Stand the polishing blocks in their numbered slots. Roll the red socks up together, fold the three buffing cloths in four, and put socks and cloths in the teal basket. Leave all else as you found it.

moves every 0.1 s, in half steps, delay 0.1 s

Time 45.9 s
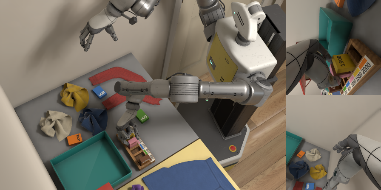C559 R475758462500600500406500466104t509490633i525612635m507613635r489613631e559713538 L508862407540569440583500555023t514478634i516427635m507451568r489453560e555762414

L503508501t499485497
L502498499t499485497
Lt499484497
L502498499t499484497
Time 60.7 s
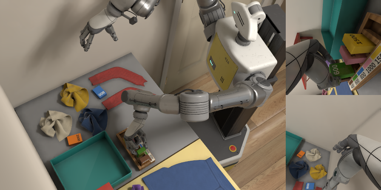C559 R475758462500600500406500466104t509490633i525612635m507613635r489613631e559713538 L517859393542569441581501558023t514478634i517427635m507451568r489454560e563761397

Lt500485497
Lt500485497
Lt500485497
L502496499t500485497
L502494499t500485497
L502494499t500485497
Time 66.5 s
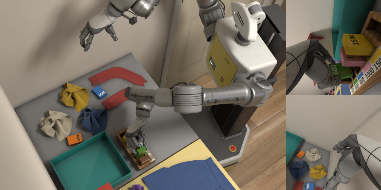C559 R475758462500600500406500466104t509490633i525612635m507613635r489613631e559713538 L517859394533562429579523557023t514478634i517427635m507451568r489454560e557763405

L503504503496500501500t499485497
L503504501t499485497
Lt499485497
Lt499486497
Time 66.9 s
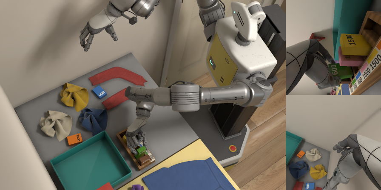C559 R475758462500600500406500466104t509490633i525612635m507613635r489613631e559712538 L517859394533560427579525556023t514478634i517426635m507451568r489454560e556764407

Lt499486497
Lt499486497
Lt499486497
L505502503t499486497
L508504504t499486497
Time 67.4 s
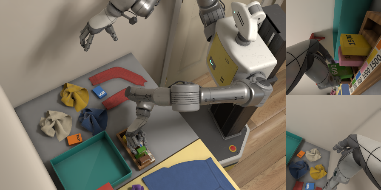C559 R475758462500600500406500466104t509490633i525612635m507613635r489613631e559713538 L517859394533560427579525556023t514478634i517426635m507451568r489454560e556765407

L508506504t499486497i502515496
L506508504503500501500t498487497
L505510503504500499500t498488498
L501508497508500497500t498488498
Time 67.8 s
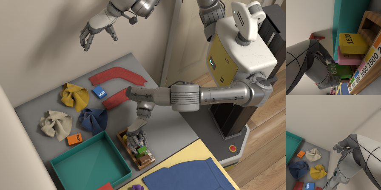C559 R475758462500600500406500466104t509490633i525612635m507613635r489613631e559713538 L518860395532561427579525556023t514477633i516425635m507451568r489454560e556765407

L502498499500500500500t498488498
Lt498488498i503517496
Lt498487497
Lt498487497i502516496
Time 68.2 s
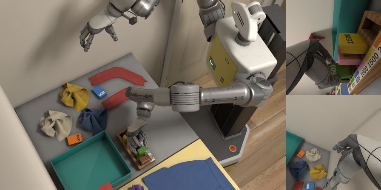C559 R475759462500600500406500466104t509490633i525612635m507613635r489613631e559713538 L518860395533561427579524556023t514477634i517426635m507451568r489454560e556765407

Lt498487497
L503500501t498487497
Lt498487497
L503496501t498487497
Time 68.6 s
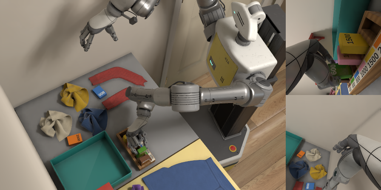C559 R475758462500600500406500466104t509490633i525612635m507613635r489613631e559713538 L518860395533561427579524556023t514477633i516426635m507451568r489454560e556765407

L503492501t498487497
L503492501497500505500t498487497
L504494501494500513500t498486497i502514496
L505496503491500518500t498485497
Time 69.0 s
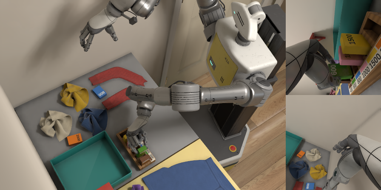C559 R475758462500600500406500466104t509490633i525612635m507613635r489613631e559713538 L518859395531561427579527556024t514479633i516427635m507451568r489454560e556764408

L505498503491500518500t498485497
L503500503494500513500t498485497i502514497
L503504501t498485497
L502506499t498485498
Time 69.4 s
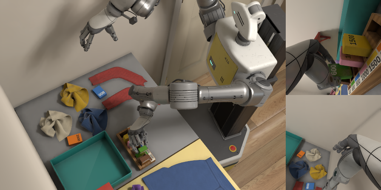C559 R475758462500600500406500466104t509490633i525612635m507613635r489613631e559713538 L518859395525560424575538554024t514479633i517427635m507451568r489454560e555765410

L502506499t498485497
L503506501t498486497i502515496
Lt498487497
Lt498487498i502516496
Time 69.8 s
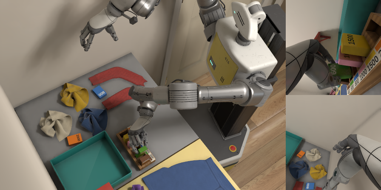C559 R475758462500600500406500466104t509490633i525612635m507613635r489613631e559712538 L519860395525560424575538554023t514477633i517425636m507451568r489454560e554766410

Lt498488498
Lt498488498
Lt498487498
Lt498487498
L502500499t498487498
L502498499t498487498
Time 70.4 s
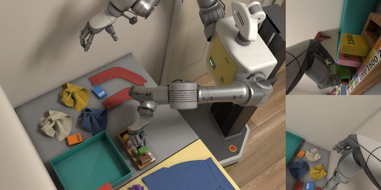C559 R475758462500600500406500466104t509490633i525612635m507613635r489613631e559713538 L519860395525560424575538554023t514477634i517425636m507451568r489454560e554766410

L501496497t498487497
L503498497t498487497
L504500499t498486497
L504504499t498486497
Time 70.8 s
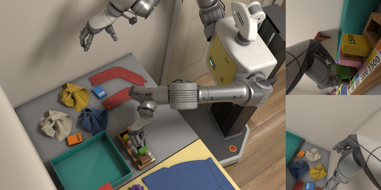C559 R475759462500600500406500466104t509490633i525612635m507613635r489613631e559713538 L519860395525560424575537554023t514478634i517426636m507451568r489454560e554766410

L502506499t498486497
L502508499t498486497
L503508501t498487497
Lt498487498
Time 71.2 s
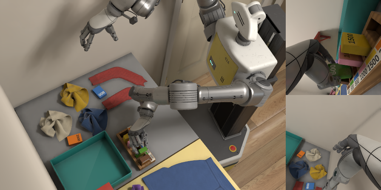C559 R475758462500600500406500466104t509490633i525612635m507613635r489613631e559712538 L519860395525560424575538554023t514477633i517426636m507451568r489454560e554766410

Lt497488498
Lt497488498
Lt497488498
Lt497488498
Lt497488498
L502500499t497488497
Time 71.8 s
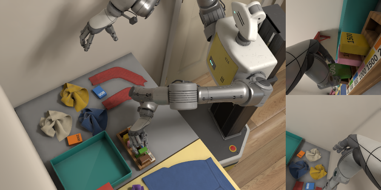C559 R475758462500600500406500466104t509490633i525612635m507613635r489613631e559713538 L519860395525560424575538554023t514477634i516425636m507451568r489454560e554767410

L502496499t497488497
L504496499t497487498
L506498500t497487498
L506500500t498486498
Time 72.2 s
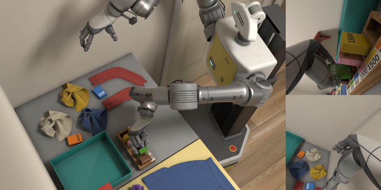C559 R475759462500600500406500466104t509490633i525612635m507613635r489613631e559713538 L519860394525560424575537554023t514478634i517426636m507451568r489454560e554766410

L504502499t498486497
L502504499t498486497
L502506499t498486497
Lt498486497
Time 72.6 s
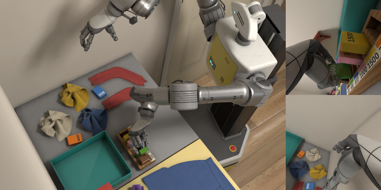C559 R475758462500600500406500466104t509490633i525612635m507613635r489613631e559713538 L520860394525560424575538554023t514478634i517426636m507451568r489454560e554766409

Lt498486497
Lt498487497
Lt497487497
Lt497487498
Lt497487498
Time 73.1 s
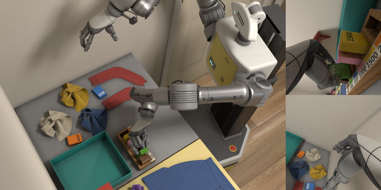C559 R475758462500600500406500466104t509490633i525612635m507613635r489613631e559713538 L520861394525560424575537554023t514478634i517426636m507451568r489454560e554766409

Lt497487498
L501498502t498486497
L501494502t498486497
L501488502t498486497
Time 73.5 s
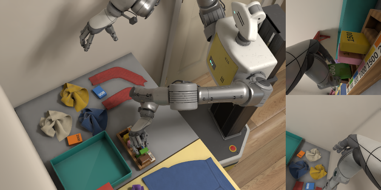C559 R475758462500600500406500466104t509490633i525612635m507613635r489613631e559713538 L519860394525560424575537554023t514478634i517426636m507451568r489454560e554766409

L501484502t498486497
L503482501t498486497
L503484501t498486497
L503488501t498486497
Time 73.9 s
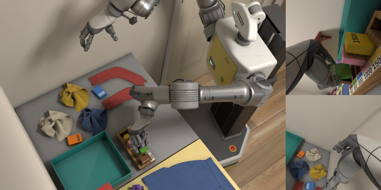C559 R475758462500600500406500466104t509490633i525612635m507613635r489613631e559713538 L519858395525560424575538554024t514479634i517427636m507451568r489454560e555764410

Lt498485497
Lt498485497
L500498500t498485497
Lt498485497
Lt498485497
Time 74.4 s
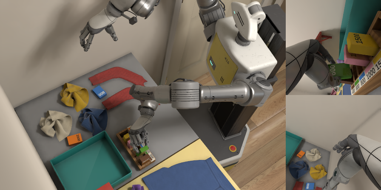C559 R475758462500600500406500466104t509490633i525612635m507613635r489613631e559713538 L519857395525560424575537554024t514479634i517427636m507451568r489454560e556763409

Lt498485497
L502502499497500499500t498485497
L502506499495500497500t498485497
L502510499495500497500t498485497
L502508499t498485497
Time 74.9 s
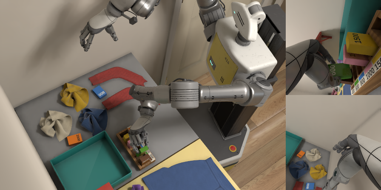C559 R475758462500600500406500466104t509490633i525612635m507613635r489613631e559713538 L519857394525558423576538553024t514479634i517427636m507451568r489454560e555764410

L502508499497500499500t498485497
L502506499t498485497
L504506499t498485497
L504504499t498485497
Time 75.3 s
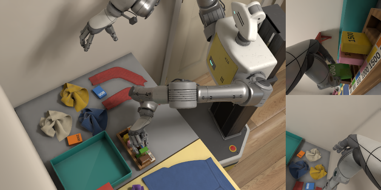C559 R475758462500600500406500466104t509490633i525612635m507613635r489613631e559713538 L519859394526557422576538553024t514479634i517427636m507451568r489454560e554766411

L504504501t498485497
L503504501t498485497
Lt498485497
L502500499t498485497
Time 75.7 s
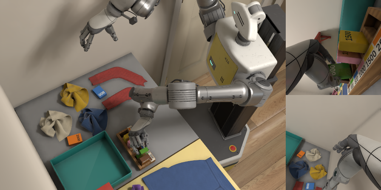C559 R475758462500600500406500466104t509490633i525612635m507613635r489613631e559713538 L520861394526557422576538553024t514479634i517427636m507451568r489454560e553767411

Lt498485497
Lt498485497
L503498501t498485497
Lt498485497
Lt498485497
L503500501502500499500t498485497
L503500503t498485497
L501502502502500493500t498485497
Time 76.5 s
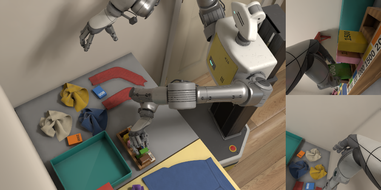C559 R475758462500600500406500466104t509490633i525612635m507613635r489613631e559713538 L520861394526557422576538553024t514479634i517427636m507451568r489454560e553767411

L496504501502500489500t498485497
L494506500502500487500t498485497
L496506499502502487500t498485497
L496506501502502487500t498485497
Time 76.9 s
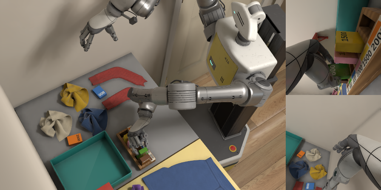C559 R475758462500600500406500466104t509490633i525612635m507613635r489613631e559713538 L519862394530556423578532553024t514479634i517427636m507451568r489454560e553768411

L496506501502500489500t498485497
L496508501502500493500t499485497
L500510500t499485497
L502510499499500498500t499485497
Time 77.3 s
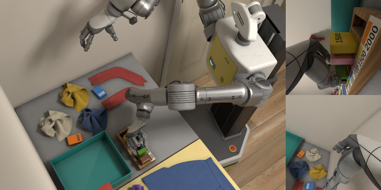C559 R475758462500600500406500466104t509490633i525612635m507613635r489613631e559713538 L518864394534554423581525553024t514479634i517427636m507451568r489454560e553769411

L502508499t499485497
L500506500t499485497
Lt499485497
L503500501t499485497
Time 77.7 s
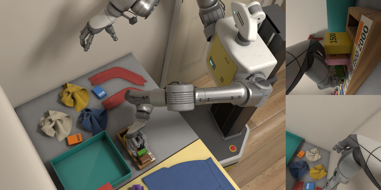C559 R475758462500600500406500466104t509490633i525612635m507613635r489613631e559713538 L518866394535554423581524553024t514479634i517427636m507451568r489454560e552771411

Lt499485497
Lt499487497i502513496
Lt499494499i500506499
Lt500501500i499500500
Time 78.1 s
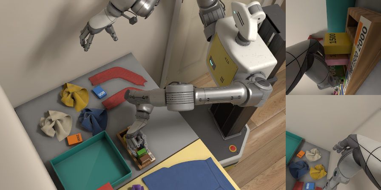C559 R475758462500600500406500466104t509490633i525612635m507613635r489613631e559713538 L518866394535554423581524553024t514479634i517427635m507451568r489454560e552771411

Li500499500
hold
Lt500501500i501500500
Lt500501500i501500500
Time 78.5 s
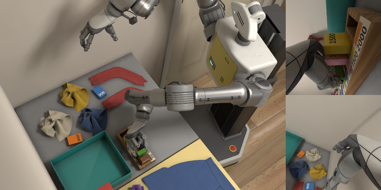C559 R475758462500600500406500466104t509490633i525612635m507613635r489613631e559713538 L518866394535554423581524553027t513481634i517424636m507451568r489454560e552771411

Lt499505500i500495500m500501502r500501502
Lt499509500i500488499m500501506r500502505
Li499487499m500500506r500503507
Lt499504500i499493500m499500507r500502507
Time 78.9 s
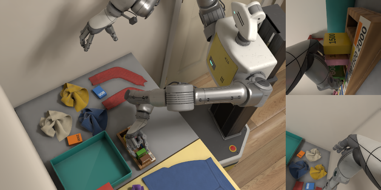C559 R475758462500600500406500466104t509490633i525612635m507613635r489613631e559713538 L518866394535554423581524553032t513484634i517420636m507452569r489454561e552771411

Lt500499500m499501506r500501506
Li500501500m500501505
Lt500498500
hold
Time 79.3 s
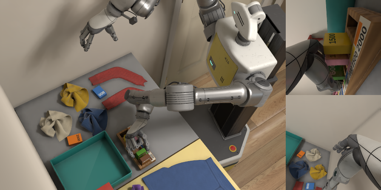C559 R475758462500600500406500466104t509490633i525612635m507613635r489613631e559713538 L518866394535554423581524553040t512488634i516411635m507453579r489457571e552771411

hold
L502476499503500503500
L501452502508502506500
L495432510514502510500
L491430522521502512500
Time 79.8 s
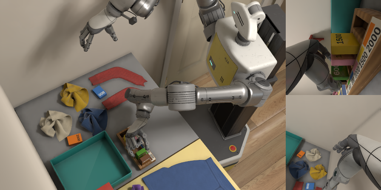C559 R475759462500600500406500466104t509490633i525612635m507613635r489613631e559712538 L518862394533557424581524553039t512488634i516411635m507453580r489457571e554767409

L481444538526502514500
L474464547529502518500
L470478554531502517500
L469484557532502519500
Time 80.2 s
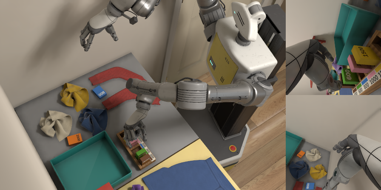C559 R475758462500600500406500466104t509490633i525612635m507613635r489613631e559713538 L514852400527569433580523556039t512488634i516411635m507453580r489457571e561756405

L467484560532502519500
L467484560532502519500
L469484557532504519500
L469486557532504519500
